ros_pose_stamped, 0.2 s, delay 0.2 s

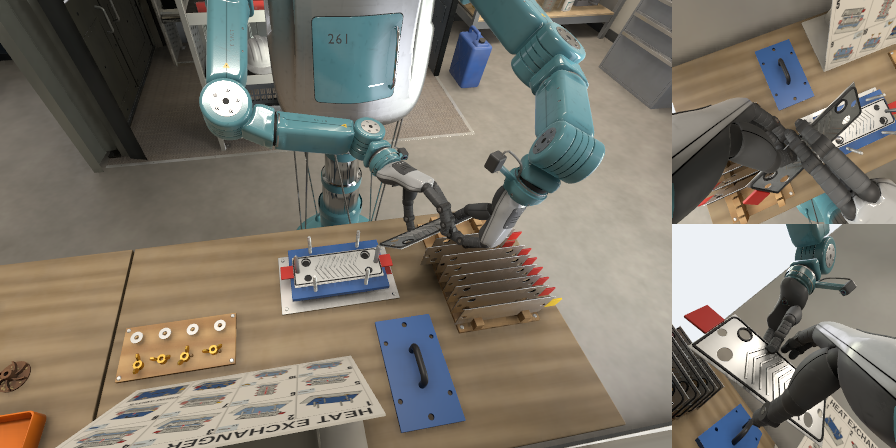R 514 71 210, 69 19 -70, 62 34 70, 88, tips 15 -5 124, 24 98 125, 6 99 125. L 526 110 225, -62 -43 -66, -72 -4 70, 0, tips 15 -42 124, 23 -57 125, 6 -54 124. Base. Camera 885 -176 733, -61 11 -79, 16 99 2
right_pose: {position: {x: 0.5136, y: 0.0715, z: 0.2102}, orientation: {x: 0.498, y: 0.776, z: 0.287, w: 0.260}}
right_gripper: {position: 0.0877}
right_thumb: {thumb_x: 0.0152, thumb_y: -0.0046, thumb_z: 0.1243}
right_index: {index_x: 0.0238, index_y: 0.0978, index_z: 0.1254}
right_middle: {middle_x: 0.0061, middle_y: 0.0985, middle_z: 0.1248}
left_pose: {position: {x: 0.5259, y: 0.1095, z: 0.2254}, orientation: {x: 0.710, y: -0.570, z: -0.118, w: 0.396}}
left_gripper: {position: 0.0000}
left_thumb: {thumb_x: 0.0151, thumb_y: -0.0421, thumb_z: 0.1238}
left_index: {index_x: 0.0230, index_y: -0.0566, index_z: 0.1250}
left_middle: {middle_x: 0.0061, middle_y: -0.0541, middle_z: 0.1245}
base: {forward: 0.0000, left: 0.0000, turn_left: 0.000}

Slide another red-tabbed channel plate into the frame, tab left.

right_pose: {position: {x: 0.5133, y: 0.0713, z: 0.2100}, orientation: {x: 0.498, y: 0.776, z: 0.287, w: 0.260}}
right_gripper: {position: 0.0647}
right_thumb: {thumb_x: 0.0152, thumb_y: 0.0082, thumb_z: 0.1244}
right_index: {index_x: 0.0237, index_y: 0.0848, index_z: 0.1254}
right_middle: {middle_x: 0.0061, middle_y: 0.0855, middle_z: 0.1258}
left_pose: {position: {x: 0.5258, y: 0.1096, z: 0.2258}, orientation: {x: 0.710, y: -0.570, z: -0.118, w: 0.396}}
left_thumb: {thumb_x: 0.0143, thumb_y: -0.0570, thumb_z: 0.1179}
left_index: {index_x: 0.0219, index_y: -0.0494, index_z: 0.1224}
left_middle: {middle_x: 0.0055, middle_y: -0.0458, middle_z: 0.1203}
base: {forward: -0.0001, left: -0.0002, turn_left: 0.000}
